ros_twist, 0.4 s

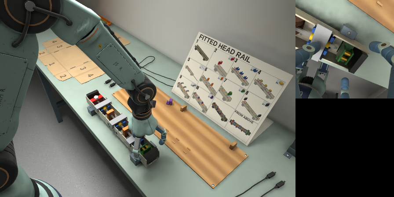R 340 -155 76, 0 -3 -100, -23 -97 3, 98, tips 0 -57 145, 50 29 146, -49 29 146. Base. Camera -44 -484 752, 57 46 -67, 61 -79 -2

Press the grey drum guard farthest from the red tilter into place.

twist: {linear: {x: 0.000, y: 0.001, z: 0.006}, angular: {x: 0.00, y: 0.00, z: 0.00}}
gripper: {position: 0.095}
thumb: {thumb_x: 0.000, thumb_y: 0.015, thumb_z: 0.001}
index: {index_x: -0.014, index_y: -0.008, index_z: 0.000}
middle: {middle_x: 0.014, middle_y: -0.009, middle_z: 0.000}
cmd_vel: {linear: {x: 0.000, y: 0.000}, angular: {z: 0.000}}
